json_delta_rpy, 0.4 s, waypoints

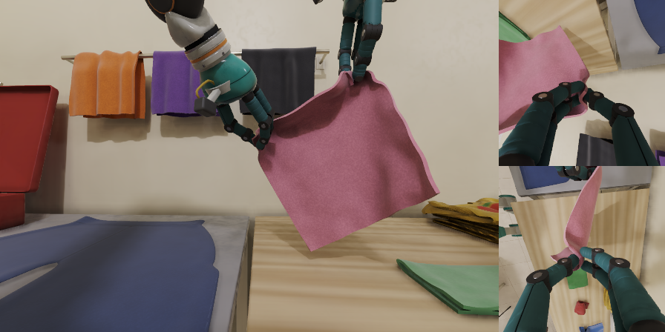R 533 -125 1107, 16 7 -99, 99 -2 15, 0, tips 0 -11 146, 12 5 148, -12 5 146. L 572 32 1010, 63 -39 -67, 48 87 -5, 0, tips 0 8 146, 12 -5 147, -12 -5 148. Base. Head 6 0. Camera 182 9 959, 100 10 0, 10 -100 0

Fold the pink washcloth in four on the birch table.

{"right": {"position": {"x": -6.5, "y": -6.1, "z": -7.5}, "rotation": {"roll": -0.4, "pitch": -0.7, "yaw": 11.8}, "thumb": {"thumb_x": 0.0, "thumb_y": 17.0, "thumb_z": -7.9}, "index": {"index_x": 0.0, "index_y": -13.9, "index_z": -6.7}, "middle": {"middle_x": 0.0, "middle_y": -11.4, "middle_z": -5.3}}, "left": {"position": {"x": -3.5, "y": 0.4, "z": 19.2}, "rotation": {"roll": 5.0, "pitch": 6.3, "yaw": 5.6}, "thumb": {"thumb_x": 0.0, "thumb_y": -17.6, "thumb_z": -9.4}, "index": {"index_x": 0.0, "index_y": 12.5, "index_z": -6.0}, "middle": {"middle_x": 0.0, "middle_y": 15.2, "middle_z": -7.5}}}
